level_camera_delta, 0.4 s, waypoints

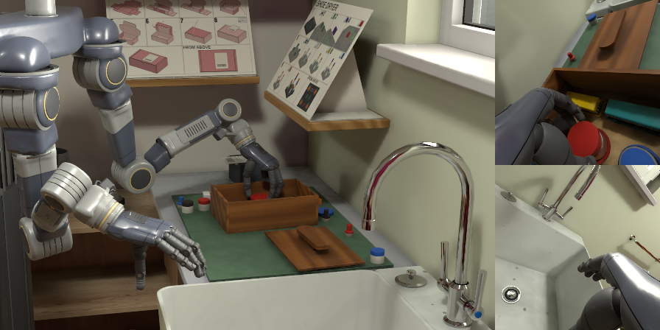R -132 566 1312, 34 94 -6, 93 -34 -14, 96, tips 15 -12 123, 21 106 124, 4 106 125, -13 107 122, -28 104 102. L 42 647 2040, -2 100 -5, -91 1 42, 49, tips 15 -11 125, 24 -74 126, 6 -75 125, -10 -41 63, -21 -40 57. Base. Camera 1557, 0 27 96, 100 -1 0

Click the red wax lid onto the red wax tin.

R500500500 L500524500500500499485t499497499i500502500m500501500r500500500l500500500 B500500500
